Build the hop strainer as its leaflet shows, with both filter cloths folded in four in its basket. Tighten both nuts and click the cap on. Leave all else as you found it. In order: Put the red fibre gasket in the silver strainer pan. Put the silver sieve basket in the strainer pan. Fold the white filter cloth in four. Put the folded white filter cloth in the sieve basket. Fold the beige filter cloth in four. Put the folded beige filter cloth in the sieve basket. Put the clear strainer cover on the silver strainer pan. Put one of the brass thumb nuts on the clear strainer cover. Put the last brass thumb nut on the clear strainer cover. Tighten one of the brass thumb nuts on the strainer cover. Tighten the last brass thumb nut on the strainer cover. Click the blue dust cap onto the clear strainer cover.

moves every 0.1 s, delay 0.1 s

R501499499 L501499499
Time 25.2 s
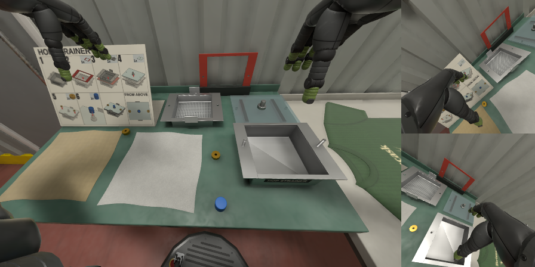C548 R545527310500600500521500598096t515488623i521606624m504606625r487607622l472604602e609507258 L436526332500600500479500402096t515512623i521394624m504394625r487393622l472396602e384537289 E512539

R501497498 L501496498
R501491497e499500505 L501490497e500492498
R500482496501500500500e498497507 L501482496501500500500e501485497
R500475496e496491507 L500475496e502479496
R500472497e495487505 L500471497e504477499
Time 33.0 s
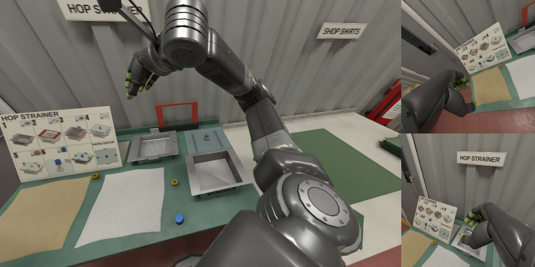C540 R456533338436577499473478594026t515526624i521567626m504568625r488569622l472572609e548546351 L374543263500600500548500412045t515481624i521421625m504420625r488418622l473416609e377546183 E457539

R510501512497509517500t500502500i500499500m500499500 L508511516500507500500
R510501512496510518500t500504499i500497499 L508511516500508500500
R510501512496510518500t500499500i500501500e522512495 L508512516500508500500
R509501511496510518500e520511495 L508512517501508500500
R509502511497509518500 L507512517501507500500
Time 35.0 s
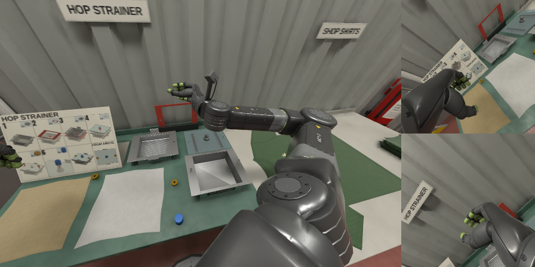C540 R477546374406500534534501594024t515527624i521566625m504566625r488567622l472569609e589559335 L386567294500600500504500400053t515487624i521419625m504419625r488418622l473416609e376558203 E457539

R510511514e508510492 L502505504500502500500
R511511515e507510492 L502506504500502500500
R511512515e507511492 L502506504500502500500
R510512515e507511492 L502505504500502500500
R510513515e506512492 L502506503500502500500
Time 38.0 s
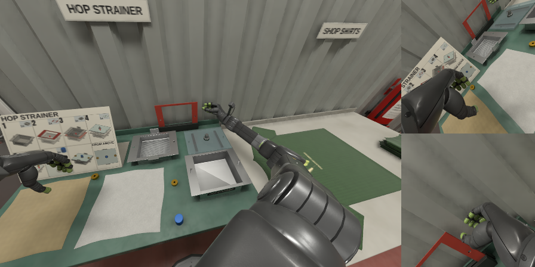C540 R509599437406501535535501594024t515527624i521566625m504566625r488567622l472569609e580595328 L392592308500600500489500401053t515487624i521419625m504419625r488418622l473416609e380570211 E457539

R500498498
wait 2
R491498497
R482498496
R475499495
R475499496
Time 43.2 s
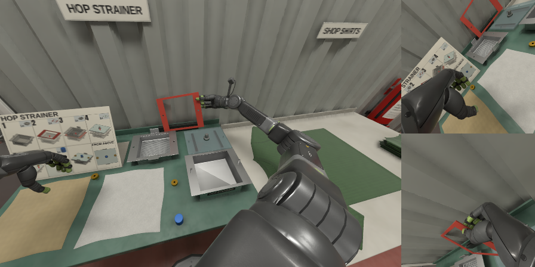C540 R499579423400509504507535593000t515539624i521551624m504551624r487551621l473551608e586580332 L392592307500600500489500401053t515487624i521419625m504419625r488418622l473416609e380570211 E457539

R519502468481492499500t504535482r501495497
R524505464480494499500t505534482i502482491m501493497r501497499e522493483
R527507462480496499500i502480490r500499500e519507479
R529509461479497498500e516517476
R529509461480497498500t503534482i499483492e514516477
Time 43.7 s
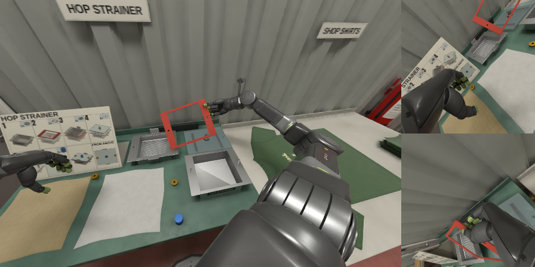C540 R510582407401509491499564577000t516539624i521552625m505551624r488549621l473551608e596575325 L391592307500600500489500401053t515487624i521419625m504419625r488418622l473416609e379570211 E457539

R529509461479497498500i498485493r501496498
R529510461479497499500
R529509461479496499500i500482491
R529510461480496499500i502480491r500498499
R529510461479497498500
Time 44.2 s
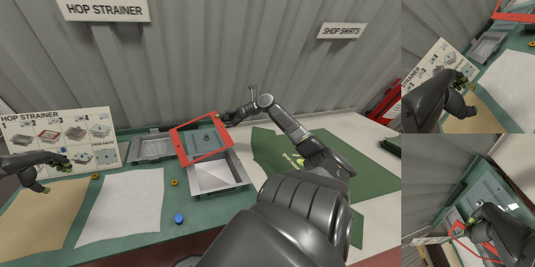C540 R524587388402507482497586551000t515539624i519552625m505551624r488548620l473551608e601583314 L391592307500600500489500401053t515487624i521419625m504419625r488418622l473416609e379570211 E457539

R528511461479497498500i500483492
R528510461479497498500t504535481i498485493r501495498e510504479
R529511461479496499500e512499478
R528510462480496499500i499488494m500491495e512497479
R525509465481497499500i495495498r502491496
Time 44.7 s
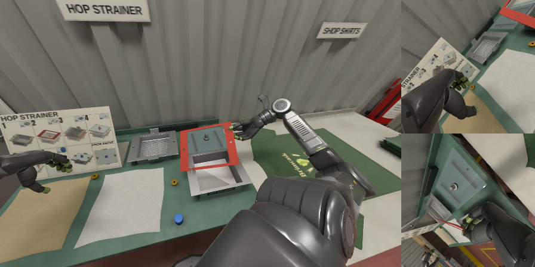C540 R538592369403503476499598519000t515537625i526547623m505552625r487554623l473551608e606586303 L391592307500600500489500401053t515487624i521419625m504419625r488418622l473416609e379570211 E457539

R519507472485497499500t505538480i495498499
R512504480489497499500t507537481i495495498m500489494r502489494
Ri497484492r501493496
R501500497t505531483i497477489r500499499
Rt504531483i499475488r500501500
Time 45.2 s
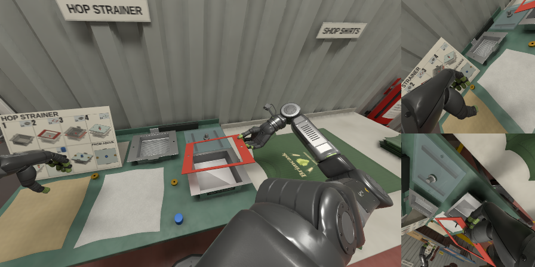C540 R545594359404500473500600500000t516542623i518555626m505552625r488547619l473551608e609586296 L391592307500600500489500401053t515487624i521419625m504419625r488418622l473416609e379570211 E457539

hold
Ri499478489
hold
R499499500
R499499501499500501500
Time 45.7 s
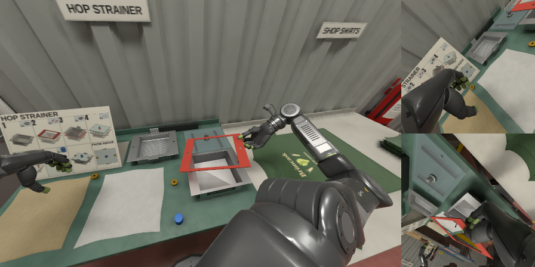C540 R545595359404500473500600500000t515541623i520554626m505552625r488549620l473551608e609586296 L392592307500600500489500401053t515487624i521419625m504419625r488418622l473416609e379570211 E457539

hold
hold
R499499499
hold
hold
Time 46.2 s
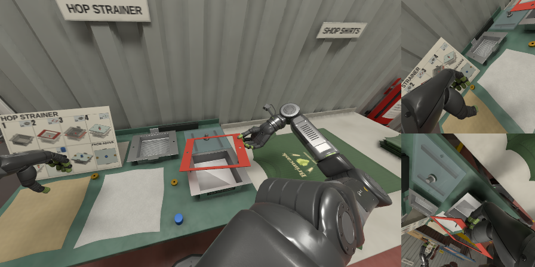C540 R545595359404500473500600500000t515541623i520554626m505552625r488549620l473551608e609586297 L391592307500600500489500401053t515487624i521419625m504419625r488418622l473416609e379570211 E457539

R499500500501498500500
R498502501502495500500
R497504503504491500500
R496506504505488501500r500499500
R495507504505487501500
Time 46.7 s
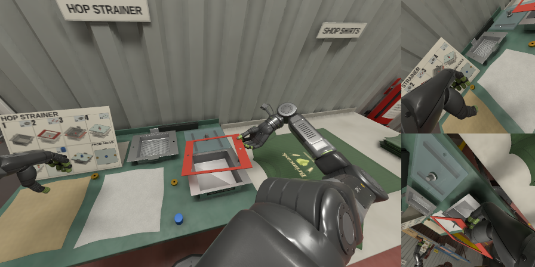C540 R545596360406501465500600503000t515541623i520554626m505552625r488549620l473551608e608585299 L391592308500600500489500401053t515487624i521419625m504419625r488418622l473416609e379570211 E457539

R495508503505487501500
R496506503504489500500
R497504502503491500500
R498501501502495500500
hold
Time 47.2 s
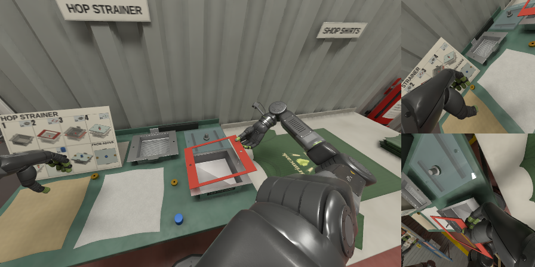C540 R543600361415503448498600510000t515541623i520554626m505552625r488550621l473551608e606582307 L392592307500600500489500401053t515487624i521419625m504419625r488418622l473416609e379570211 E457539

hold
R500503499
R500507500499500500500
R499510500
R499509500500500499500
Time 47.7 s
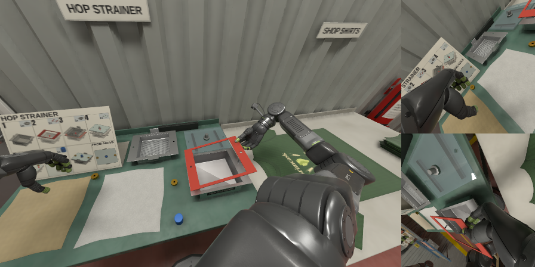C540 R543602361415503447498600509000t515541623i520554626m505552625r488550621l473551608e606582308 L391592307500600500489500401053t515487624i521419625m504419625r488418622l473416609e379570211 E457539

R499512499502500497500
R499514499503500494500
R499513499504500490500
R500509499505500487500
R500505500506501484500
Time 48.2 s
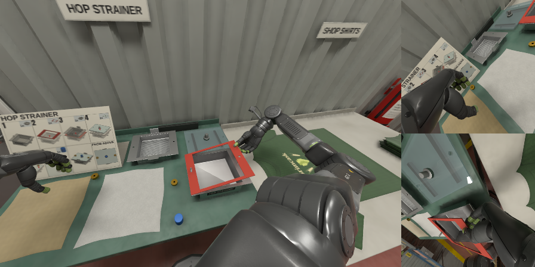C540 R543608361416511447505599513000t515541623i520554625m505552625r488550621l473551608e606582307 L391592307500600500489500401053t515487624i521419625m504419625r488418622l473416609e379570211 E457539

R500503499507501484500e504488501
R499502499506501486500
R499501499504500490500
Rt505530484i499478489m500489494
hold
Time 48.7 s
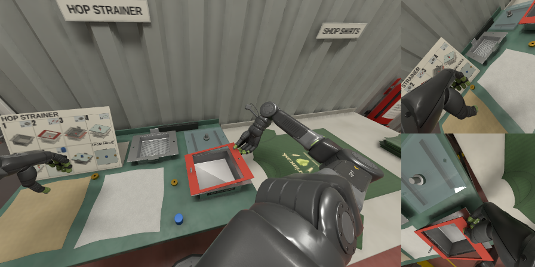C540 R544612361421536450528593523000t515542623i520554625m504553625r487552622l473551608e608578307 L391592308500600500489500401053t515487624i521419625m504419625r488418622l473416609e379570211 E457539

R500500500500501499500
hold
R499499499
hold
R500500499
R500502499500500499500
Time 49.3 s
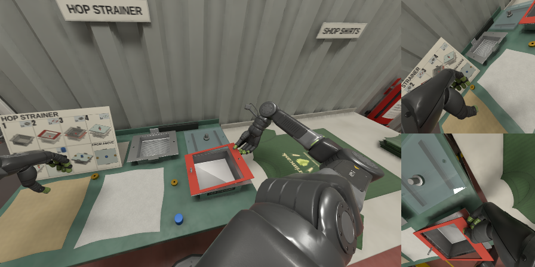C540 R544612361421537451529593523000t515542623i521554625m502552625r487552622l473551608e608578307 L391592308500600500489500401053t515487624i521419625m504419625r488418622l473416609e379570211 E457539

R500504499500500498500
R500504499
R499504500499500497500
R499505500
R499504499500501497500
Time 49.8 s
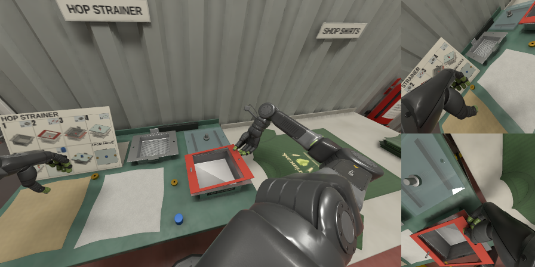C540 R544614361422539450532592522000t515542623i521554626m502552625r487552622l473551608e608577308 L391592308500600500489500401053t515487624i521419625m504419625r488418622l473416609e379570211 E457539

hold
Rt505529485r501494498
R499499499500500500500
hold
hold
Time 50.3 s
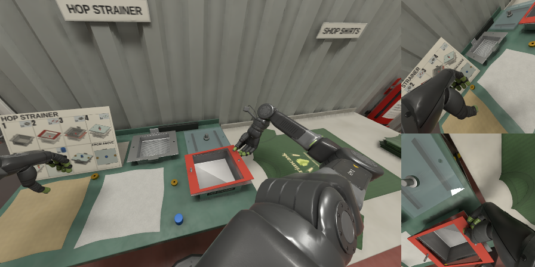C540 R544615361422539451533592522000t515542623i521554626m502553625r487553622l473551608e608577308 L391592307500600500489500401053t515487624i521419625m504419625r488418622l473416609e379570211 E457539

R503499500t504522490i499483492m502492495r500496498
R507499501t501508498i500494498m501497499r500498499
R513498502t500499500i499501500m500501500r500501500l500501500
R518497504i499502500l500502500
R515497503t499500499i499502500m499502500r500503500l500503500e499506498
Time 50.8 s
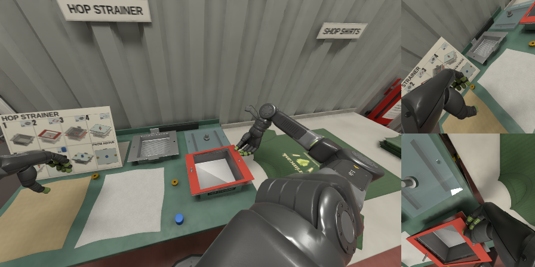C540 R546615362423539451533592522000t515539624i522554626m503553626r487552622l473551608e608577308 L392592308500600500489500401053t515487624i521419625m504419625r488418622l473416609e380570211 E457539

Rt499499499i500502499m499503499r500504500l500503500e496512499
Rt500494500i499505500m500508500r500508500l499506500e492519500
Rt500493501i500506500m501508500r500508500l499507501e491520501
Rl499508501e490521501
R503494501501498501500t500495501i500504500m501504500r500504500l500508501e492515502
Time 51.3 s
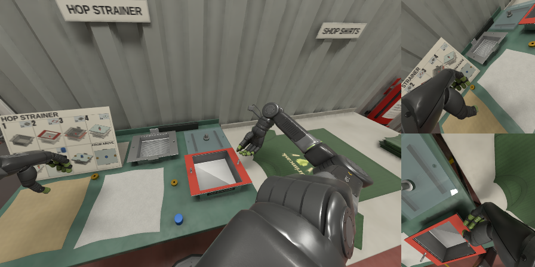C540 R550615363422540451533592522009t515535623i521560625m502560625r487560622l473558608e605584307 L391592308500600500489500401053t515487624i521419625m504419625r488418622l473416609e379570211 E457539

R509486504503497502500t500491500i500508500m501507500r500508500l500509500
R505476507507494505500t500486500i500513500m501512500r500513500l500511500
R489469509511489509500t500482500i500517500m501515500r501512500l499515500
R469463510516484512500t500481500i500518500m500516500r501515500l499520500
R454460512520479515500t500481500i500518500m500518500r500515500l501517499
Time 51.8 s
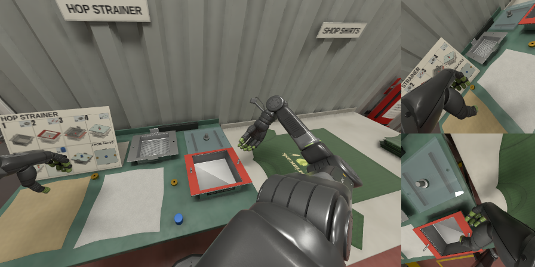C540 R549605366425538447522591535044t515517624i521577626m504576625r488575622l472577610e603586309 L391592307500600500489500401053t515487624i521419625m504419625r488418622l473416609e379570211 E457539

R446463512522475516500t500482500i500518500m500519500r500518500l501514497
R440468513523472516500t501482500i500515500m500519500r500520499l501512495
R443476511521474514500t501485498i500514498m500516499r500517499l500512495
R455485508516480510500r500512499
R465492505512485508500i500505499m500505500l500505498e494473517
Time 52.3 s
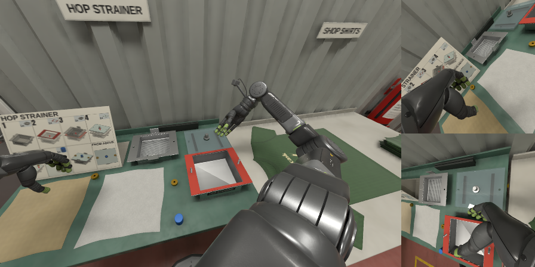C540 R524590371441543432479573565096t515491624i521602625m504604625r488603622l473601604e597577322 L392592307500600500489500401053t515487624i521419625m504419625r488418622l473416609e380570211 E457539

R469495504511487507500t500498500l499503498e494470516
R471495504511487506500e491474516
R473496504510488505500l499502499e486491515
R475498504509489505500e480514514
R475500504508489505500e474528514
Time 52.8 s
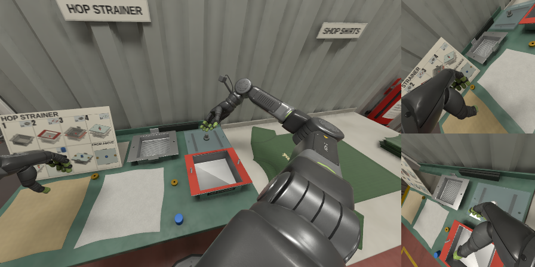C540 R510589373453550427457559569096t515488623i521606624m504607626r488607621l472603603e593566330 L392592307500600500489500401053t515487624i521419625m504419625r488418622l473416609e380570211 E457539

R475500503508489504500e470530514
R475499503509489504500e470525513
R467500503512485505500e463522515
R453504505518478507500
R441507506523472508500
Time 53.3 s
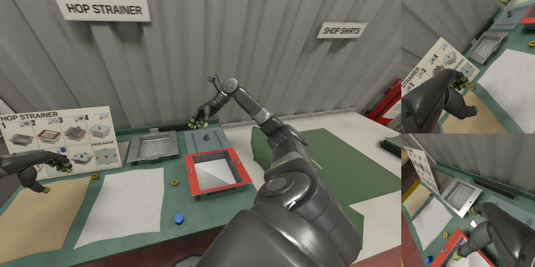C540 R497590375465559427438543565096t515488623i521606624m504607626r488607621l472604602e579578337 L392592307500600500489500401053t515487624i521419625m504419625r488418622l473416609e379570211 E457539

R436510506526469508500
R438513506526470507500
R441516505527470507500
R445519504527470506500
R446522503528470505500
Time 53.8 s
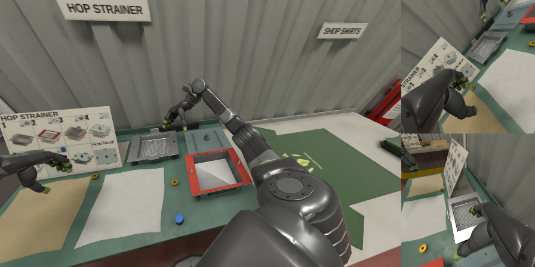C540 R469597380490584447407511535096t515488623i521606624m504607626r488607621l472604602e549583345 L392592307500600500489500401053t515487624i521419625m504419625r488418622l473416609e380570211 E457539

R449524503528472504500
R452526503528473504500
R458525502525476504500
R466521501521480503500
R476516501516485502500
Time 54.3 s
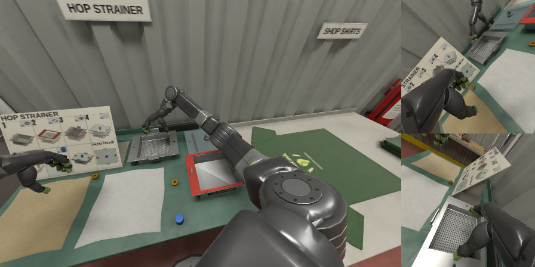C540 R448608383500598482400499495096t515488623i521606624m504607626r488607621l472604602e526582345 L392592307500600500489500401053t515487624i521419625m504419625r488418622l473416609e380570211 E457539

R483511501512490501500
R490507500508494501500
hold
hold
hold
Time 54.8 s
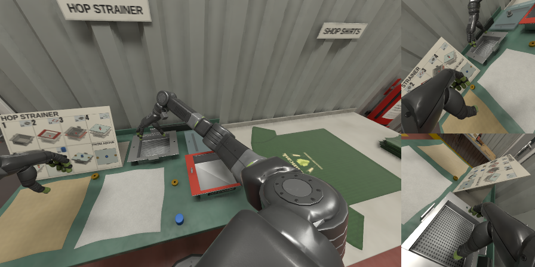C540 R439614384500600500402500478096t515488623i521606624m504607626r488607621l472604602e520582344 L392592307500600500489500401053t515487624i521419625m504419625r488418622l473416609e380570211 E457539

hold
hold
hold
R502498498
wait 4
R500499499t500497499i500504498m500501499
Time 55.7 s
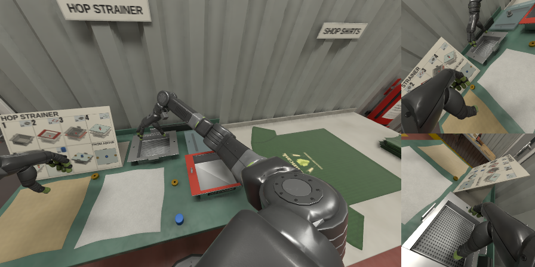C540 R440614384500600500402500478096t515488623i521606624m504607626r488607621l472604602e521582344 L392592307500600500489500401053t515487624i521419625m504419625r488418622l473416609e380570211 E457539

Rt499489495i500513493m500508495r500505498l500502499
Rt498482489i500520487m500516489r500509495l500507495
Rt500481486i500519486m500518487r500518488l498515488
Rt502486488i500511490r500519486l498517485
Rt501492493i500506494m500510492l499512488
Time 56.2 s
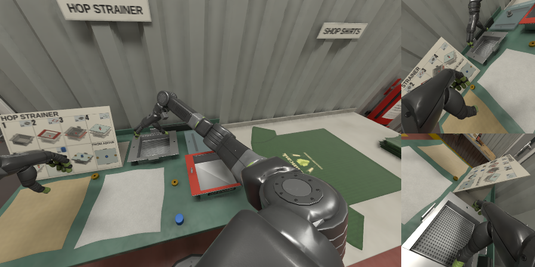C540 R440614384500600500402500478096t515469612i521626611m504623614r488620614l471614595e521582344 L392592307500600500489500401053t515487624i521419625m504419625r488418622l473416609e380570211 E457539

Rt499497496i500503497r500508493l500505494
Rt499499498r500503497l499504495
Rt500502502i500497502m500496503r500496503l501497503
R501502499t500508507i500491507m500490508r500490509l501495506
R501505499t500512510i500489510m500488510r500488510l501490510
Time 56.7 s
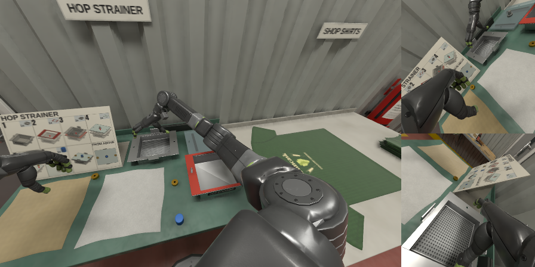C540 R440614384500600500402500478096t515464606i521629607m504630609r488630605l471622588e520582344 L392592307500600500489500401053t515487624i521419625m504419625r488418622l473416609e380570211 E457539

R501507499t500511508i500490508m500488509r500488509l500495505
R500507499t500508506i500493506m500495504r500494504l500496503
R500507499500499500500t500505503i500494504m500495503r500495503
R500507498t500503502i500498501m500499500r500498501
R501507498t500501500i500494502m500495502
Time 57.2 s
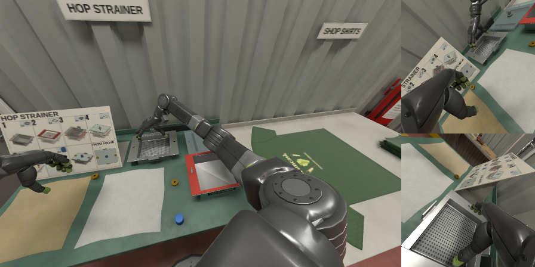C540 R440618384500600500403500478096t515479618i521615619m504615620r488615617l472609599e520584343 L392592307500600500489500401053t515487624i521419625m504419625r488418622l473416609e380570211 E457539

R501508499t500496498i500499501m500499501
R501507499t500501500
R500507499t500509503i500497501m500499500
R501508499t500502501i500500499m500501500
R501511499i500501499
